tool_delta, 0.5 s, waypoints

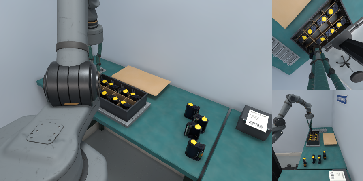R -177 421 743, 0 100 0, 83 0 -56, 21. Base. Camera 613, 2 58 81, 100 -4 0

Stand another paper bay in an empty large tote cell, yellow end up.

R502477506501501503496 B500500500
